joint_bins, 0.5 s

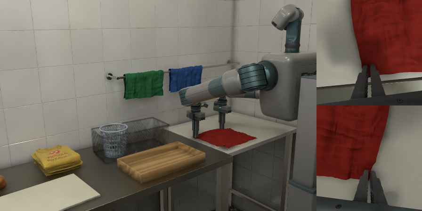R joints 60 22 -63 58 59 -87 -67, 743 -233 14, 0 0 -100, 99 12 0, 7. L joints 70 8 -89 58 74 -78 -33, 712 34 16, 0 0 -100, -99 -11 0, 8. Torso joints 884. Base. Camera -841 1286 710, 83 -51 -24, -53 -85 -2

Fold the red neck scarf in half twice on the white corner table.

130 129 129 132 129 124 130 0 130 126 130 123 129 126 124 59 128 128 128 128
